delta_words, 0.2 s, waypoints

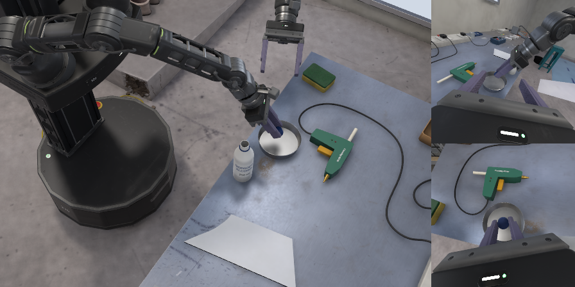R 175 1223 846, 51 86 -9, -17 0 -99, 28. L 185 1124 991, -14 37 -92, -99 0 15, 88. Camera 1301, 0 84 55, 100 0 0

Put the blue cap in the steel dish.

R down 5 tipaway 0 close 8 L right 3 up 1 away 4 tipaway 0
